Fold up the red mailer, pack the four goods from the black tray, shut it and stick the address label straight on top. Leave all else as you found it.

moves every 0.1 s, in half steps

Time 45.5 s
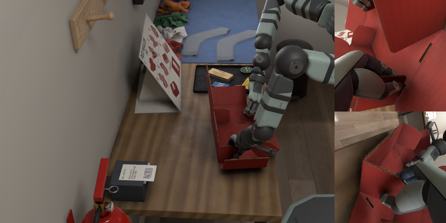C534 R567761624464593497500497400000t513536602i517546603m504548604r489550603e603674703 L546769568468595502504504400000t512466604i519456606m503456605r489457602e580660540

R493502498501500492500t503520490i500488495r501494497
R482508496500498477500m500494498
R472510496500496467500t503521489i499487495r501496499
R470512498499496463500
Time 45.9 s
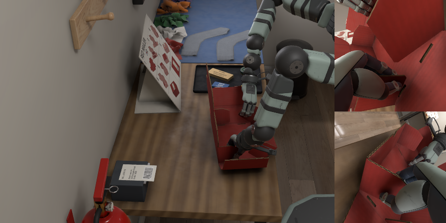C534 R564763624481598496502496400000t513536602i516546604m503548604r490549602e599673699 L546769568468595502504504400000t512465604i519456606m503456605r489457602e580661540

R472516496500498464500
R475520497501498472500
R478522497501498482500 L502508499500500503500
R480524497501498492500e483524481 L503510500498502517500i497519490m501507497r501506497
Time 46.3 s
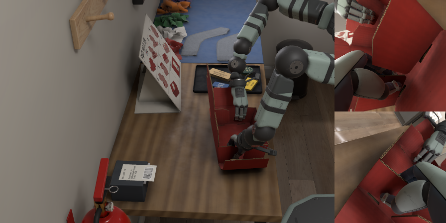C534 R560766623500600496503496400000t512536602i514546604m503548605r490549603e593674692 L546769568465594502504503400000t513465604i519456606m503456605r489457602e580661540

R486522498502498499500 L501510502497502525500
R494520499 L502510503496502528500
L502508503498502530500
L501508502498502530500t506472484i497521489
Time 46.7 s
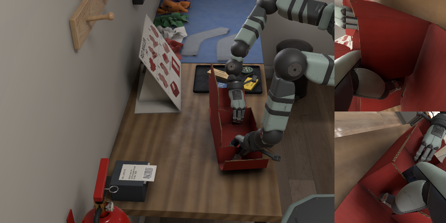C534 R558768623500600496504496400000t512536602i514546604m503548605r490549603e591677690 L546770569446584500502501400000t514465604i519455606m503456605r490458602e579663541

L500508503496504531500
L499506506496504531500
L500506503498502524500
Rt505521489i502487494m500494497r500495498
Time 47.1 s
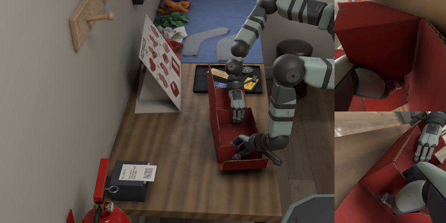C534 R558768623500600496504496400000t512536602i514546604m503548605r490549602e591677690 L546769569432573499501499400000t515464604i518454606m503456606r490458601e578667539

hold
Lt504473485i498522488
hold
Rt502511495i502492497m501497498r500498499
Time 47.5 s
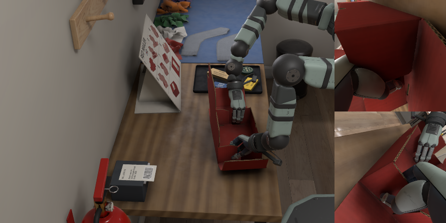C534 R558768623500600496504496400000t512536602i514546604m503547604r490548602e591677690 L546769569433574499501499400000t514464604i517454606m503456606r490458601e578667539

Rt500501500i500500501m501500500r501500500
Rt500499500i500501500m500501500r500501500
Rr500501500 Lt503474485i499522489m501508495r501504498
Rt500500499i499501499m499501500r500502500
Rt500499500m500502500
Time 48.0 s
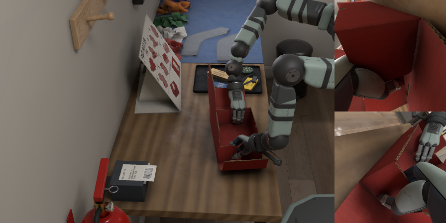C534 R558769623500600497504497400002t512534602i514547604m503549604r490549602e591677690 L546769569433574499501499400000t514464604i517454606m503456605r490458601e578667540

Rt500495500i499505500m500505500r500505500
Rt501488502i500511501m500508501r500508500
R502500499i501509501
Ri503505501
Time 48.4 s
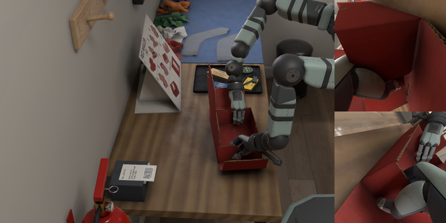C534 R558769623500600497504497400018t512525603i514556604m503556605r490557602e591677690 L546769569433574499501499400000t514464603i518454606m502456605r490458601e578667540

Rm501502500 Lt502474486
Ri503500501
R502482499
R502452499i501501500
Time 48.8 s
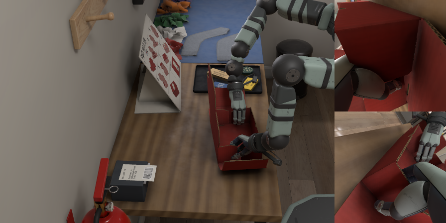C534 R558768623500600497504497400023t512522604i517557605m504558605r490558602e592676690 L546769569433574499501499400000t514464604i518454606m502456605r490458601e578666539

R493426498
R478412497504500499500
R467414510t500499500
R469426532500502500500
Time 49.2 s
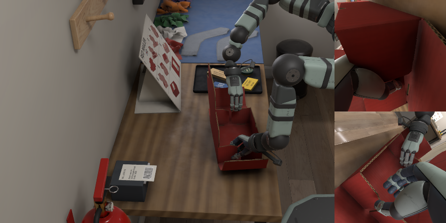C534 R554751624500600498504498400024t512522604i517558605m504558605r490558602e594665691 L546769569433574499501499400000t514464604i518454606m502456605r490458601e578667539

R478444563494502499500
R487458588489500499500e538498546
R492474602484500499500t500496500i500504500m500504500r500504500e542512551
R492490605482500499500t500492500i500508500m500508500r500508500e536518543 Lt501474486m502509495
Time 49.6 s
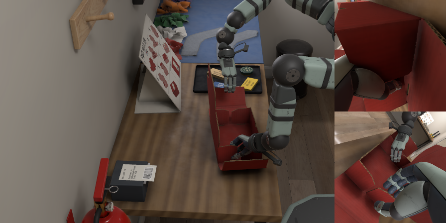C534 R550741642500600491503491400026t512520604i517559605m504558605r490559602e603663700 L546769569433574499501499400000t514464604i518454606m502456605r490458601e578667539

R491504606482500499500t500489500i500510500m500511500r500511500e526528533
R489516604479500499500t500488500i500511500m500511500r500512500
R491528590476500498500t500488500i500511500m500511500r500511500
R492536569474500500500 Lm499508495r500503498
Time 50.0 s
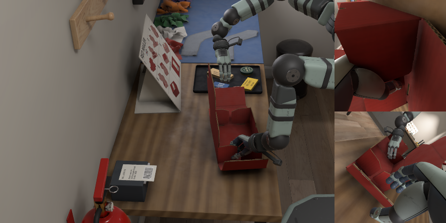C534 R548744663501597474503474403051t512507604i517571605m504571605r490572603e607671707 L546769569432574498501499400000t514464604i518454606m505456605r490458601e578667539

R496554544474500500500
R498576517474500500500
R501570502480500500500
R502536496490500500500
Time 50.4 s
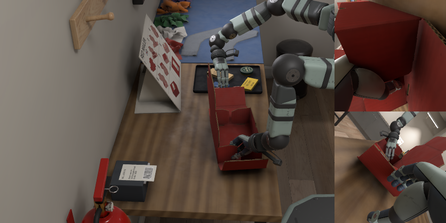C534 R547758669502590457503457410060t512503604i517575605m504576605r490576603e605687706 L546769569433574498501499400000t514464604i518454606m504456605r489458601e579667539

hold
hold
hold
R502498499
hold
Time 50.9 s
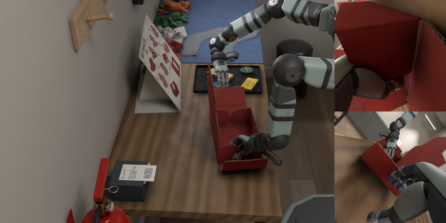C534 R547758669501590456503456410060t512503604i517575605m504576605r490576603e605689706 L546769569433574498501499400000t514464604i518454606m504456605r489458601e578667539

R503498498
Lt500475487i498523488
hold
hold
R501492459487500500500
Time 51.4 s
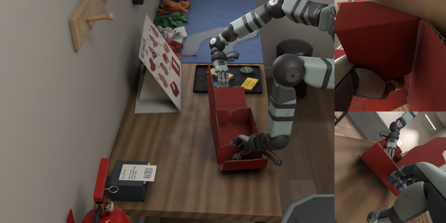C534 R547758669501590456503456410060t512503604i517575605m504576605r490576603e605688706 L546769569433574498501499400000t513465604i518455606m504456605r489458601e578667539

R500488422474500500500
R502490410469500499500
R501492413469500499500
R503494415469500499500
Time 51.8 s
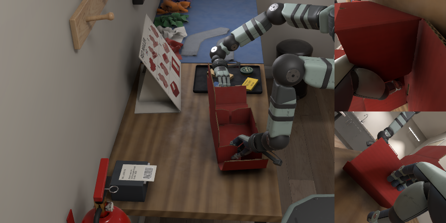C534 R547756651502579438503438421060t512503604i517576605m504576605r490576603e605697705 L546769569433574498501499400000t513465604i518455606m504456605r489458601e578667539

R505498418470500500500
R505502425480502503500
R505504431489506506500
R506504432496512511500
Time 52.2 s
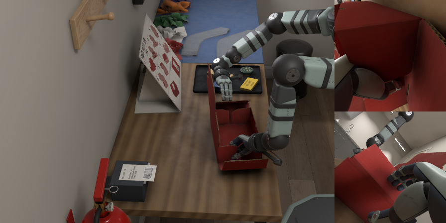C534 R548755635500567426503426433061t512503604i517576605m504577605r490576603e605705702 L546769569433574498501499400000t513465604i518455606m504456605r489458601e578667539

R508504438501520517500e520512513
R507502447511522521500e522498519
R509504455521520521500m499498500
R508506464529516521500
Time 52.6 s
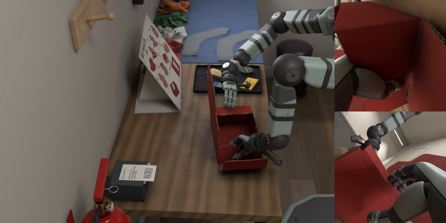C534 R548756624479570432503431428061t512503604i517577605m503576605r490576603e609705706 L546769569433574498501499400000t513465604i518455606m504456605r489458601e578667539

R505508471532514518500m500499500
R503510480533512517500i501498501
R502512486532510516500t500504501m500498500r500499500
R504514492531508517500t500507500m500495500r500496500
